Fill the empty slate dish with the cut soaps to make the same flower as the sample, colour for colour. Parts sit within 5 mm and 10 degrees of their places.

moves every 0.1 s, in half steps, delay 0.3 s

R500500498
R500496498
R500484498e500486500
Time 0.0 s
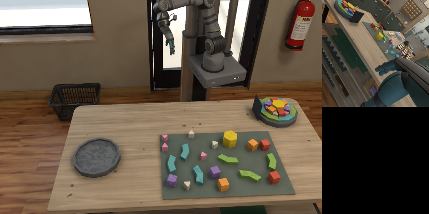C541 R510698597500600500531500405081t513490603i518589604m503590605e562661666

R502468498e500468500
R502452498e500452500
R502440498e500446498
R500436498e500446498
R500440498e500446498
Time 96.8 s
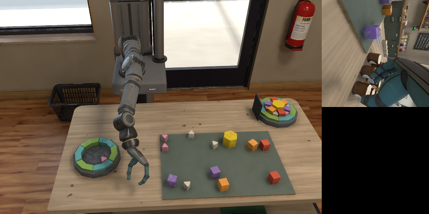C541 R476726408470571436591501458037t513515605i520564606m505564606e468680524

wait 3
B500503500
B500514500
B500528500
R504500502 B500543500
B500554500
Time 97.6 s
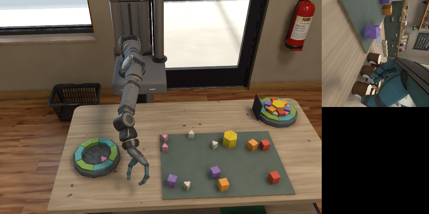C541 R476726408470571436591501458037t513515605i520564606m505564606e470680524

B500560500
R502498500 B500562500
B500559500
B500553500
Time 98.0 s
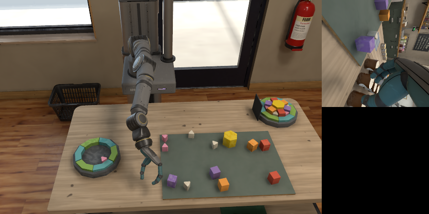C541 R491726409470571436591501458037t513515605i520564606m505564606e484680525

B500542501
B500528501
B500512500
hold
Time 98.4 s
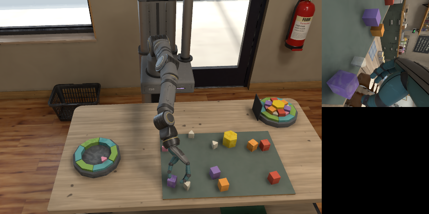C541 R518726410470571436591501458037t513515605i520564606m505564606e512680526

hold
hold
hold
hold
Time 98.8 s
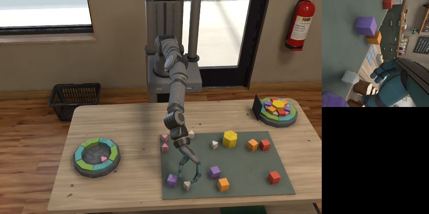C541 R522726410470571436591501458037t513515605i520564606m505564606e515680526

hold
R504512506
R508526510
R508542510498500498500
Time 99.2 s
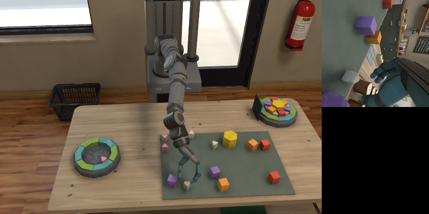C541 R522726410470571436591501458037t513515605i520564606m505564606e515680526

R506550506
R502550504
R500540502
R498524502
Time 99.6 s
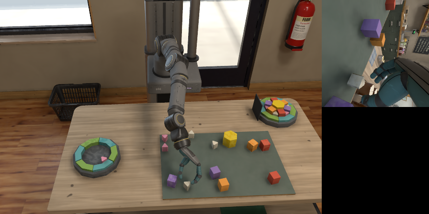C541 R524731411471571436591500458037t513515605i520564606m505564606e517679527

hold
R498502500
hold
hold
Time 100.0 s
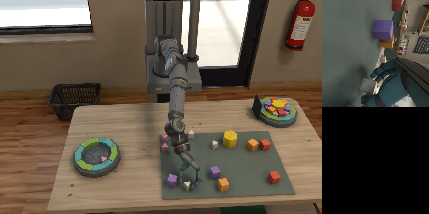C541 R524738412471571436591500458037t513515605i520564606m505564606e516682526

hold
Rt500506500i500494500m500494500
hold
Ri500494500m500494500
Rt500505500i500493500m500494500
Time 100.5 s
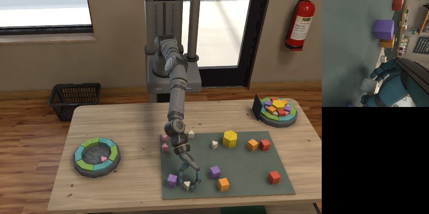C541 R524738412471571436591500458037t513515605i520564606m505564606e516682526

Rt500504500i500493500m500494500
Rt500504500i500493500m500494500
Rt500499500i500498500
Rt501505499i499497499m500498499
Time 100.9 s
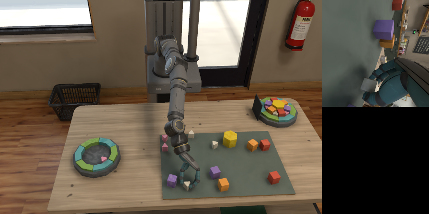C541 R524738412471571436591500458021t513522605i520555606m505555606e516682526

Rt501511497i499495498m500497498
Rt501515496i499494498m500496497
hold
Ri499493498m500494498
hold
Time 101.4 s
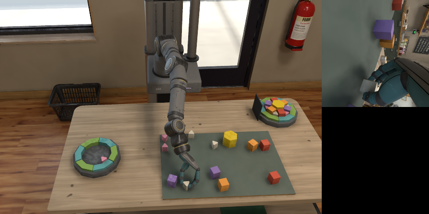C541 R524738412471571436591500458019t513521605i520553606m505553606e516682526

hold
R500478502500502500500
R506460508500510500500
R519454527500534500500
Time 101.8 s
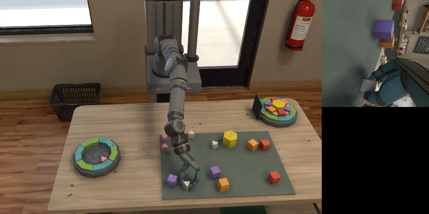C541 R524738412471571436591500458018t512523604i520553606m506553605e516682526

R532468551502560500500
R537486564502574500500e637464566
R533498563500574500500e647524570
R528502551496562500500
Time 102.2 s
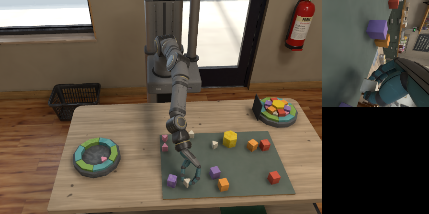C541 R525733414464571439586500449018t512523604i520553606m506553606e524673530

R523506537494546500500
R515508525496528500500
R507510514
hold
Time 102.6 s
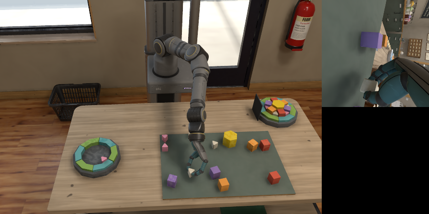C541 R530733424444572458560500420018t512523604i520553606m506553606e545678540

R500502502500502502500
R498500500
Rt502513497
hold
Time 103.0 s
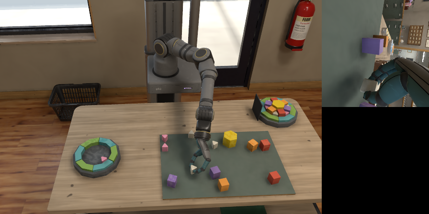C541 R531734427441571462553499415018t512523604i520553606m506553606e548682542

hold
R496500500498496498500
R496502500498494496500
R494506500
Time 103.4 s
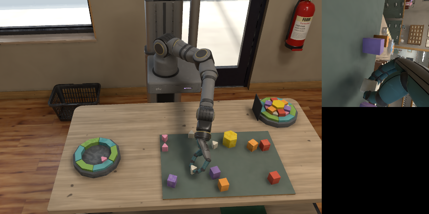C541 R531734427440571462553499415018t513523604i520553606m506553606e548683542

R496510502
R498512500
R498514500
R498512500
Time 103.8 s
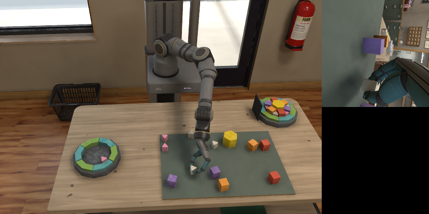C541 R531735427442571460555498416018t513523605i520553606m506553606e547680542

R498510500
R498508500
hold
hold
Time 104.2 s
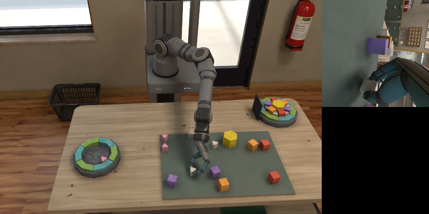C541 R531737427442571460555498416018t513523605i520553606m506553606e547681541

Rt502511497i499494498
R498502500t501505499i500497499m500498499
Rt500499500i500501500m500501500
Rt500499500
Rt500498500i500502500m500502500
R498498500t500498500i500502500m500502500
R498480500500500496500t500496500i500505500m500505500
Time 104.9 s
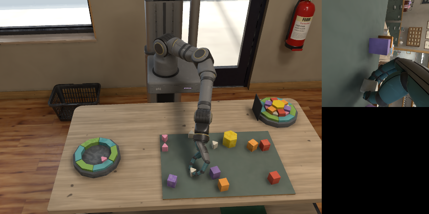C541 R531738427442571460555498416019t512522605i520553606m506554606e547681541

R496460500504498488500t500493500i500509500m500509500
R492452500513496467500t501495500m500507500
R486454499524494441500e425422469
R480458497529492423500e402432458
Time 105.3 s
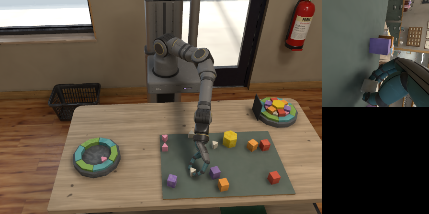C541 R531737427443572460555497416026t512519605i520557606m506558606e546679541

R476462497531490415500e392460454
R472466497529490417500
R468470499527490425500
R474478499518492449500
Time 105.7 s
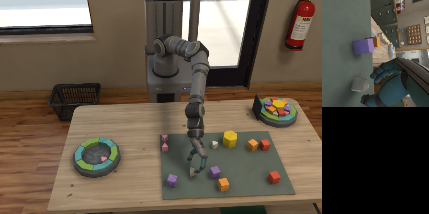C541 R530731427470591470555490417037t513515605i520564606m506564606e533668535

R484488501511496472500
hold
hold
hold
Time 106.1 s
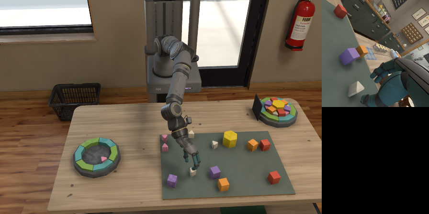C541 R527726427506598482554481418037t513515605i520564606m506564606e521668531

hold
hold
R500500500
R500502500
hold
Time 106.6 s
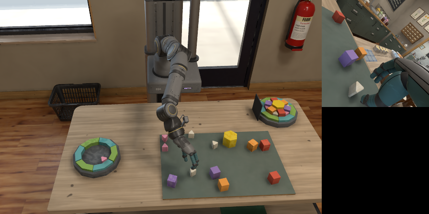C541 R527726427510598484554481418037t513515605i520564606m506564606e519669530

R500500500
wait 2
R510518498498500498500
R518538497
R518552497498498498500
R510550498498498498500
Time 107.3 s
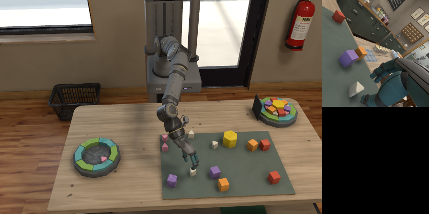C541 R527726427510598484554481418037t513515605i520564606m506564606e519669530

R502536500
hold
hold
hold
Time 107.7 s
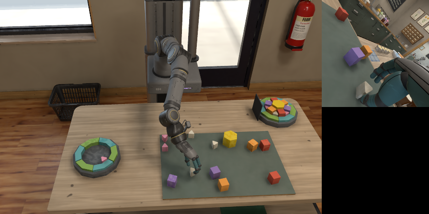C541 R530734427511598483554479418037t513515605i520564606m506564606e519672529

hold
hold
hold
R498496500
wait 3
Rt500504500i500496500m500496500
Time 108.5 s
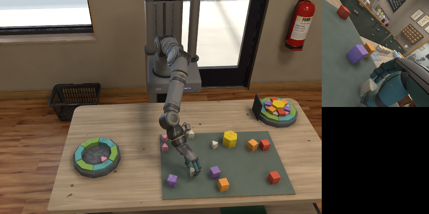C541 R530736427512598483554479419037t513515605i520564606m506564606e519673528

Rt500506500i500494500m500494500
Ri500494500
Rt500505500i500493500m500494500
Rt500504500i500493500m500494500
Rt499504500i500493500m500494500
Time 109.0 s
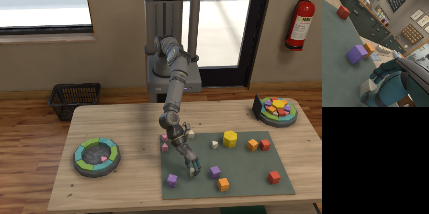C541 R530736427512598482554479419029t513518605i520560606m506560606e519673529

Rt499500500i500493500m500494500
R498500500t500504499i499497499m500498499
Rt501509498i499496498m499497498
Rt502515496i499496498m499496497
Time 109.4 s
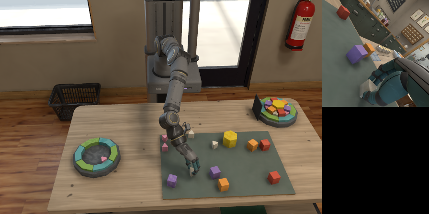C541 R530736427512598482554479419021t513521605i520554606m506554606e519673529

Ri499495498
Rt501514496i499493498m500494498
hold
Rt501513497
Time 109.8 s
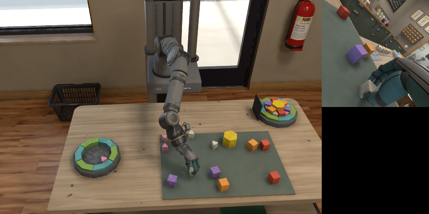C541 R530736427512598483554479419019t513522605i520553606m505553605e519673528

hold
hold
R496480500500502500500
R486464501
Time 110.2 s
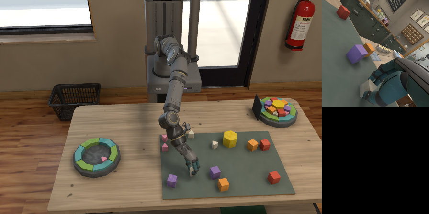C541 R530736427512598483554479419018t513523604i520553606m506553606e519673528

R456452504500508500500
R418456509500514500500e488464510
R379466513500524500500e480462507
R355474516500530500500e474466507
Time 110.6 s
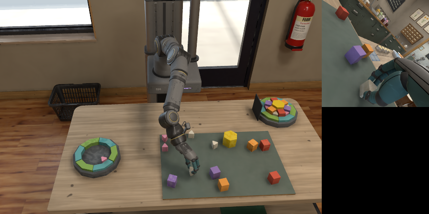C541 R529733426512598482554479418018t513522605i520553606m506553606e519672529

R341482518500538502500
R335486517502542502500
R333488517502546502500
R333486517502548502500
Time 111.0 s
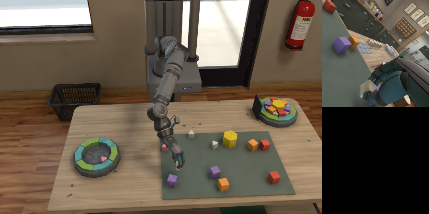C541 R512727428510598481544479413018t513522605i520553606m506553606e516666530

R333486517500550502500e464500497
R335486517500550502500e462508494
R335488517500548500500e456518492
R337488517500544500500e446524492
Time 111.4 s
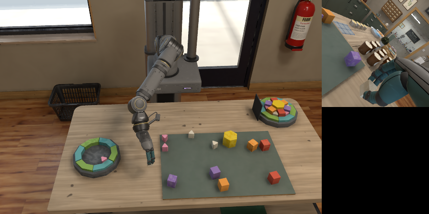C541 R484725431504598480521480404018t513522605i520553606m506553605e509662531

R345490516500540502500
R359492514500534502500
R379496513500526502500
R400500510500518500500
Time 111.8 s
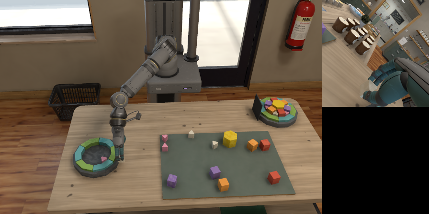C541 R456723434498598480493480402018t513522605i520553606m506553605e502664530

R428508507500512500500
R452514504
R476512503t502514496
hold
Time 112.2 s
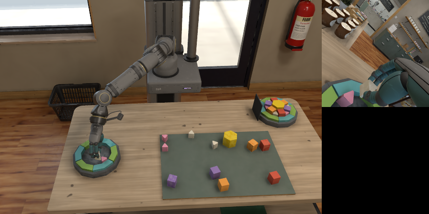C541 R433722436494598481476480405018t513522605i520553606m506553605e489671529

hold
hold
hold
hold
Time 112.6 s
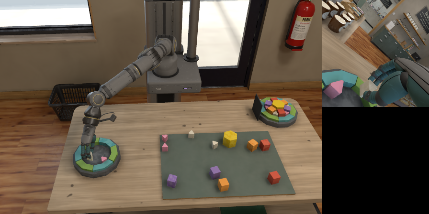C541 R428724437494598481474480405018t513522605i520553606m506553605e486673529

hold
hold
R502500500
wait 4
R498502498
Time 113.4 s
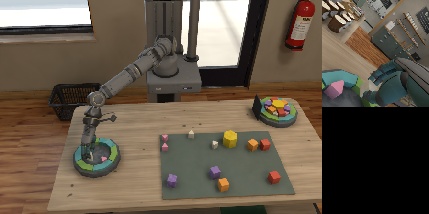C541 R429724437494598481475480405018t513522604i520553606m506553605e487673529

R496510498
R496524498
R498534498
R500536498
R500534498
R498524496
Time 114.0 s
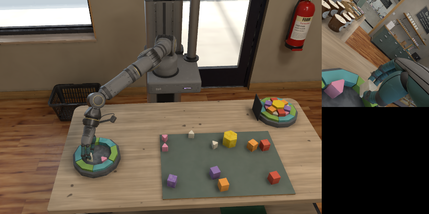C541 R428726436494598481475480405018t513522604i520553606m506553605e486674529

R498516494
R498510494
R498506494
hold
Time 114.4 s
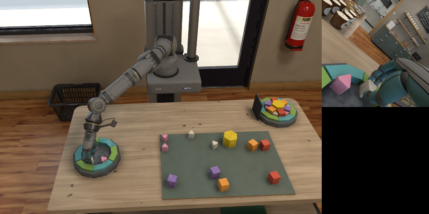C541 R428731436494598481475480405018t513522604i520553606m506553605e485677529

hold
R500500500
hold
hold
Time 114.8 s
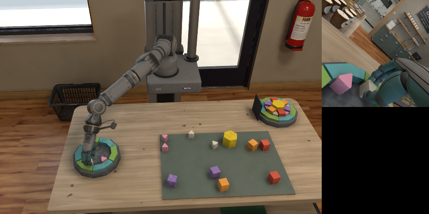C541 R428733435494598481475480405018t513522605i520553606m506553605e484679529

hold
Rt501507498i499497499m500497499
Rt501500500i500499500m500499500
Rt500499500i500501500m500501500
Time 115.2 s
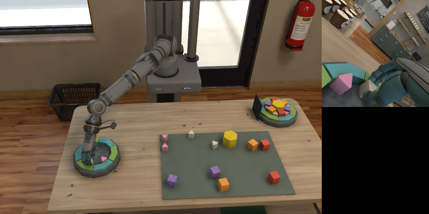C541 R428733435494598481475480405018t513522605i520553606m506553605e484679529

Rt500499500i500502500m500502500
Rt500499500i500503500m500503500
R500496500t500498500i500503500m500503500
R504478500t500492500i500510500m500509500
R512460502502498500500t500494500i500508500
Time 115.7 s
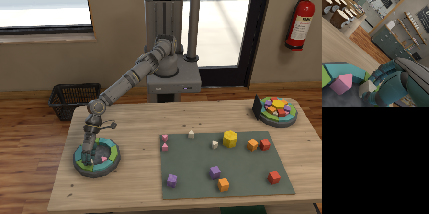C541 R428733435494598481475480405022t513520605i520554606m506554606e484679529

R548450508502494500500t499497500e550448496
R589456518504488498500e584430497
R633472527506480498500
R659486535510474498500
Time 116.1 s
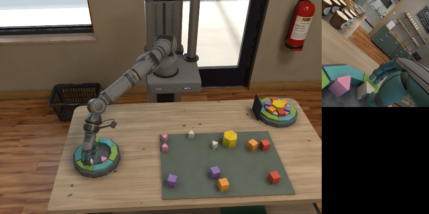C541 R429730435494598481475480405034t513515605i520562606m506561606e484677529

R671496537512468498500
R677500537514464499500
R677502537516462499500e585448535
R679502537516460499500e581458537
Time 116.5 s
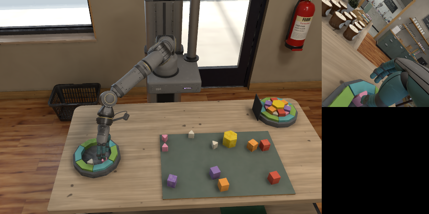C541 R447725439496599483484483403037t512515605i520564606m506564606e500665530

R679504537518458501500e575468537
R679502537516456501500e566470539
R677502535516456503500e563478537
R677502535516458503500e561484537
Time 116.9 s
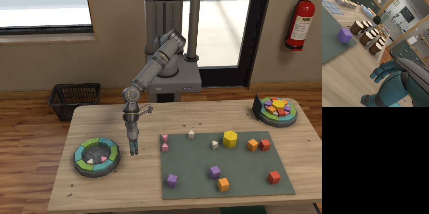C541 R476725445499600490504490401037t512515605i520564606m506564606e515654536

R677504535516460503500e559492534
R677502535514462503500e559496534
R669502535512466502500e555500532
R659502535510470504500e551506530
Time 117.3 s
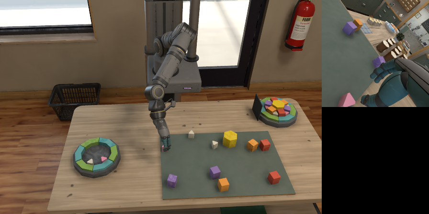C541 R510725452499600500531500405037t512515605i520564606m506564606e528650544

R635502530508476502500e545510526
R613500525506482502500
R585500517504488500500
R562500513
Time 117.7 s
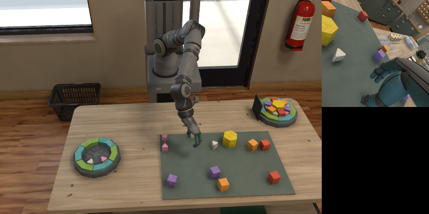C541 R535726457496600506548507412037t512515605i520564606m506564606e535650548

R536500507500496500500
hold
hold
hold
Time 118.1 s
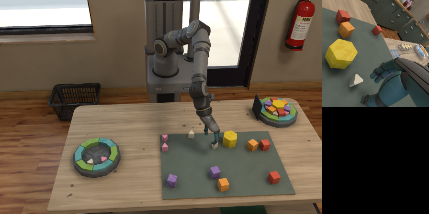C541 R552726461495600508555510417037t512515605i520564606m506564606e541651551

hold
hold
hold
R496500500
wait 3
R506518502
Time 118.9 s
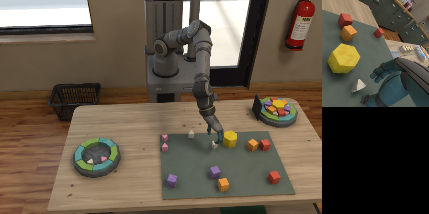C541 R554726461495600508555510417037t512515605i520564606m506564606e541651552

R514536503
R514552505500500498500
R508550502
R500536502
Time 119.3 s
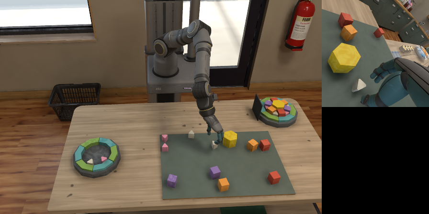C541 R554728462495600508555510417037t512515605i520564606m506564606e541651551

R498518500
hold
hold
hold
